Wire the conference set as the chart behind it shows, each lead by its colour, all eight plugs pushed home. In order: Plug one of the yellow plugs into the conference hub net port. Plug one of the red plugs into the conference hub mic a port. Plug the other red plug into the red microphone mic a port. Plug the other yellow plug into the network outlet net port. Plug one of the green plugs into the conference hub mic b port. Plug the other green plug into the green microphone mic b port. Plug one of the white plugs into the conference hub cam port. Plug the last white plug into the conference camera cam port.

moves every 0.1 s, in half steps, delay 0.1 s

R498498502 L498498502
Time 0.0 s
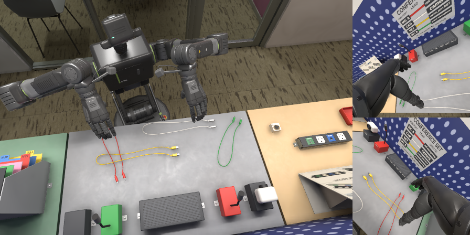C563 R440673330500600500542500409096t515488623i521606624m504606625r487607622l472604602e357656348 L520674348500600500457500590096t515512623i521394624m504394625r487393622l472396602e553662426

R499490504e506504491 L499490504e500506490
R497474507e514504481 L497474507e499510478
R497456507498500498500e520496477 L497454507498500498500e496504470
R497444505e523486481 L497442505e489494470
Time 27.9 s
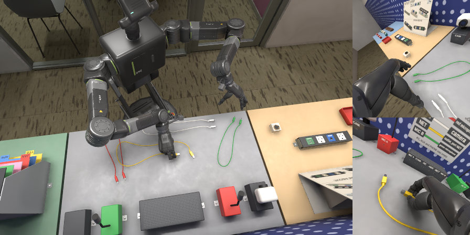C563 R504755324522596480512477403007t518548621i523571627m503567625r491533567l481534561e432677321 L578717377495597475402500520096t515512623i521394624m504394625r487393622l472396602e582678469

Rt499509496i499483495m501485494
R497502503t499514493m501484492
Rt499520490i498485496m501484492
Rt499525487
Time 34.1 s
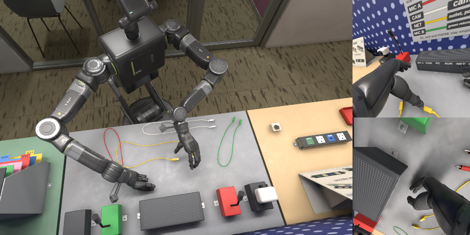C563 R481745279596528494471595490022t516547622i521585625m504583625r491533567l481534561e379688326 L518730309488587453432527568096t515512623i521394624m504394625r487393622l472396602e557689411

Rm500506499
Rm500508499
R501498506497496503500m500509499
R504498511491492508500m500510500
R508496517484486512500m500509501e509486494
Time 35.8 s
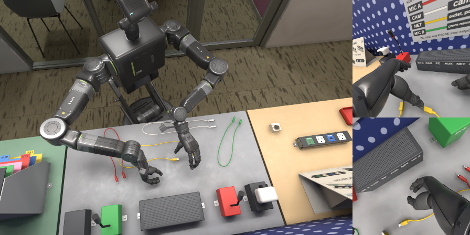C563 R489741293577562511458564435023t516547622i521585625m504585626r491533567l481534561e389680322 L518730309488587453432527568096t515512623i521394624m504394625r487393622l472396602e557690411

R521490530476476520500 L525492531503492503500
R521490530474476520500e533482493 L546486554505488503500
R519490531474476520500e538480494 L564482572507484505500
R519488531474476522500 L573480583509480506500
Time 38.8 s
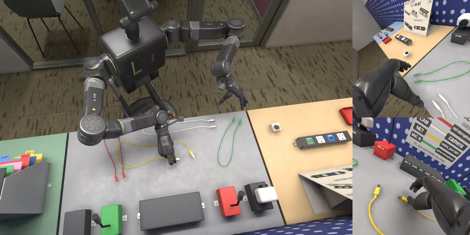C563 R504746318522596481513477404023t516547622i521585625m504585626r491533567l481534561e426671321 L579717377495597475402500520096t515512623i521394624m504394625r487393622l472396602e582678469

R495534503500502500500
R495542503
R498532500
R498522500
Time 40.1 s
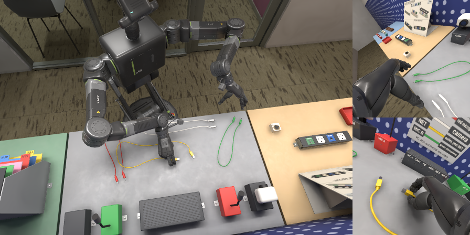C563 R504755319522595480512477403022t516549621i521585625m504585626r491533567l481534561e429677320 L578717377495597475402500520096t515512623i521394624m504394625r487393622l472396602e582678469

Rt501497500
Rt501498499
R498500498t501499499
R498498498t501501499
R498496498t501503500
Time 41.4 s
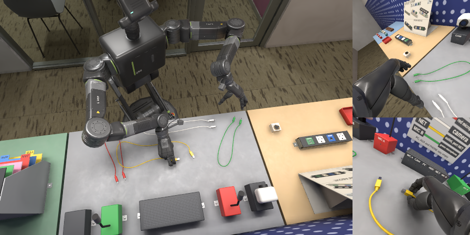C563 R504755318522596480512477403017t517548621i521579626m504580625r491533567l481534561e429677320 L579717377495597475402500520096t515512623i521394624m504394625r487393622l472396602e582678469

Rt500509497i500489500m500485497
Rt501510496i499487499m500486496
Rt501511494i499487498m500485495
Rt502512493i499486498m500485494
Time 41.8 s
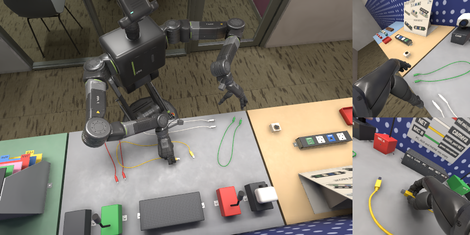C563 R504755318522596480512477403006t517548621i522571627m503568625r491533567l481534561e429677320 L579717377495597475402500520096t515512623i521394624m504394625r487393622l472396602e582678469

Rt501513493m501485494
Rt501516491m501487494
Rt500520489m501489495
hold
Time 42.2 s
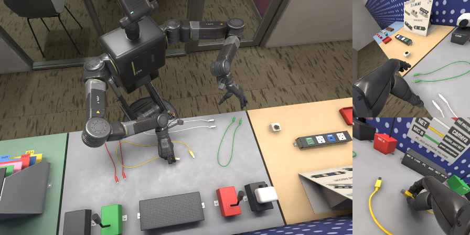C563 R504755318522595480512477403005t518547621i522569628m503563624r491533567l481534561e429677320 L579717377495597475402500520096t515512623i521394624m504394625r487393622l472396602e582678469

hold
hold
R498490500
R498476500
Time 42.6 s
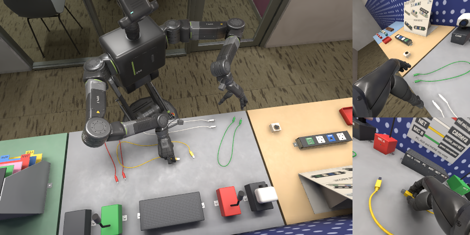C563 R504755318522595480512477403005t518547621i522570628m502564624r491533567l481534561e429677320 L579717377495597475402500520096t515512623i521394624m504394625r487393622l472396602e582678469

R498452500
R498440502
R498454502
hold
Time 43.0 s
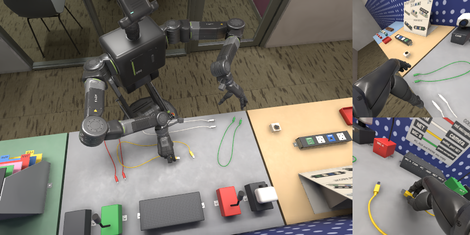C563 R504748318522596480512477403005t518547621i522570628m502564624r491533567l481534561e427673320 L579717377495597475402500520096t515512623i521394624m504394625r487393622l472396602e582678469

R498496500 L498498500
hold
hold
R493496495505506495500
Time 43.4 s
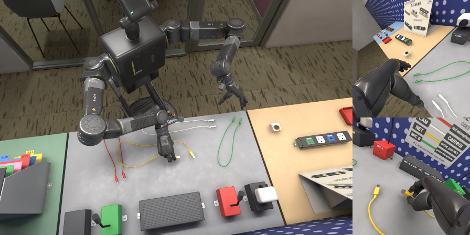C563 R504746318522596480512477403005t518547621i522570628m502564624r491533567l481534561e426672320 L579717377495597475402500520096t515512623i521394624m504394625r487393622l472396602e582678469

R487496488512512489500
R481494479519518484500
R481494477524520479500
R478494474526522476500
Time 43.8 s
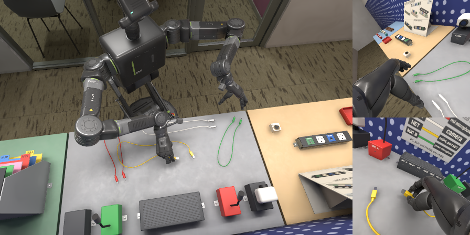C563 R502745316526595485505484401005t518547621i522570628m502564624r491533567l481534561e422672320 L579717377495597475402500520096t515512623i521394624m504394625r487393622l472396602e582678469

R477496476526524476500
R477494476526524476500e447506499
R479494476526524476500
R479494476524524477500
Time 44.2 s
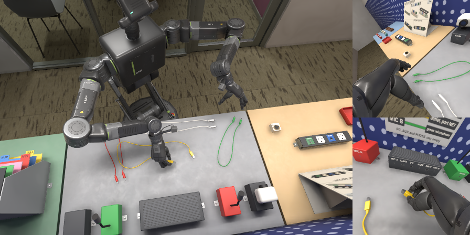C563 R499744312540592497488502401005t518547621i522570628m502564624r491533567l481534561e411675319 L578717377495597475402500520096t515512623i521394624m504394625r487393622l472396602e582678469

R479496476524524479500
R479496476526524476500
R479496476526524476500 L496498499
R477496478526524476500 L480502482498506498500
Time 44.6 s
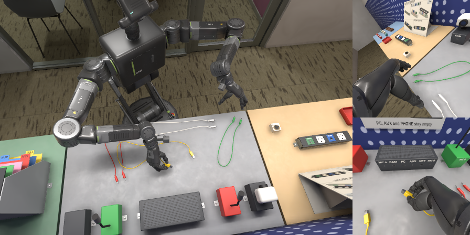C563 R496743307554584504474521406005t518547621i522570628m502563624r491533567l481534561e401677320 L578717377495597475402500520096t515512623i521394624m504394625r487393622l472396602e582678469

R479494478526522476500 L463506463495510497500
R479496478526522476500 L442510441493516495500
R479496478526522476500 L431512427491520496500
R479496478526524478500 L423516418489522496500
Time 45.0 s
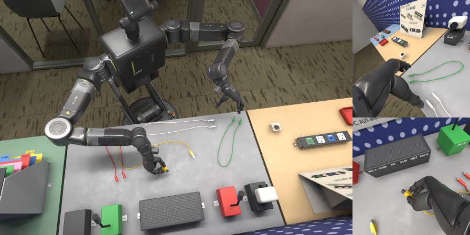C563 R492743303568573508464542417005t518547621i522570628m502563624r491533567l481534561e392680321 L573718371495596473403503526096t515512623i521394624m504394625r487393622l472396602e582678463

R479496478526524478500 L423516418489522494500
R479498480524524479500 L424516420489522494500
R479496480524524477500 L424514420489520494500
R479496480526524476500 L424514420489520494500
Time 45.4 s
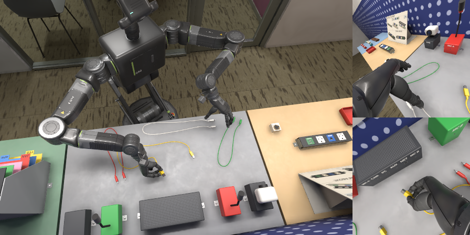C563 R489742299578562509460559430005t518547621i522570628m502564624r491533567l481534561e385682323 L559721356494594468408507538096t515512623i521394624m504394625r487393622l472396602e579681448

R479496480526524476500e468504513 L423514418489522494500
R481496479526524476500e474502512 L423514418489522494500
R482496481524522477500 L426514420489522494500
R482496481524522477500 L426516422489522494500
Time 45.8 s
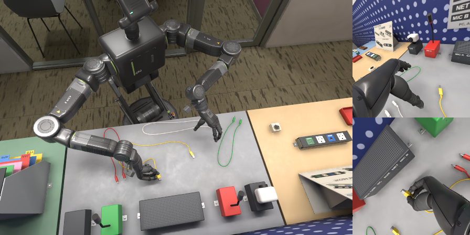C563 R485741294589546503462578451004t518547621i522570628m502564624r491533567l481534561e379683326 L543724337493592461416515552096t515512623i521394624m504394625r487393622l472396602e573684432

R482496481524522479500 L426516422489520494500
R483500477526524478500 L426514420489520496500
R485506468524522479500 L428514423489520496500
R493518459517516484500 L439512433489518496500
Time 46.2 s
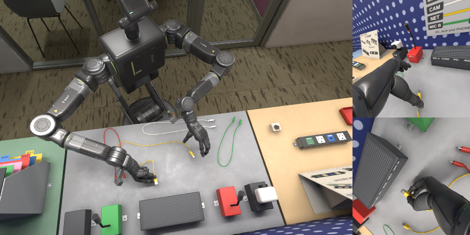C563 R482741289595532495468590471004t518547621i522570628m502564624r491533567l481534561e375685328 L528728320490589457425522562096t515512623i521394624m504394625r487393622l472396602e564687419

R502526453 L450510449491514496500
R505520468502502498500 L473504471495508497500
R503508487 L490500490498504498500
L500496502
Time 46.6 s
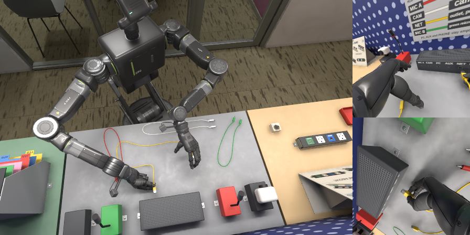C563 R481745280596525491473594480004t518547621i522570628m502564624r491533567l481534561e377687327 L517730309488588453432527568096t515512623i521394624m504394625r487393622l472396602e556690411

hold
hold
hold
hold
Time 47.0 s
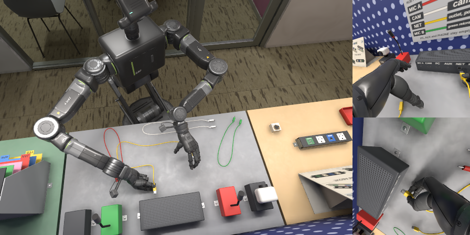C563 R482745280596525491473594480004t518547621i522570628m502564624r491533567l481534561e377687327 L517730309488587453432527568096t515512623i521394624m504394625r487393622l472396602e556690411

R503498503 L503498503
hold
hold
hold
R504496491497502507500
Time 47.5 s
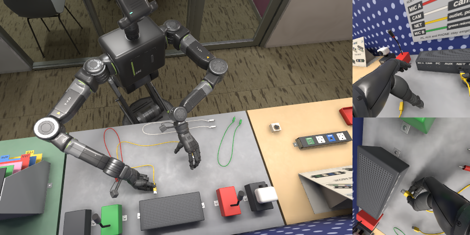C563 R482745280596525491473594480004t518547621i522570628m502564624r491533567l481534561e377687327 L518730309488587453432527568096t515512623i521394624m504394625r487393622l472396602e557690411

R508494478495502513500
R510494478494502511500
R505496487
R503498493
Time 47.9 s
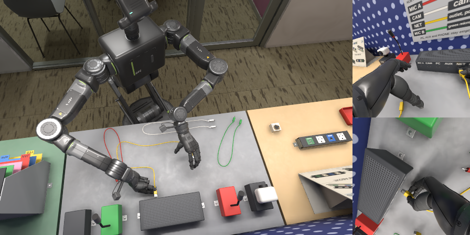C563 R483745276594531489467592478004t518547621i522570628m502564624r491533567l481534561e380687325 L518730309488587453432527568096t515512623i521394624m504394625r487393622l472396602e557690411

R501496496
R501496496
R501498494
R501498494
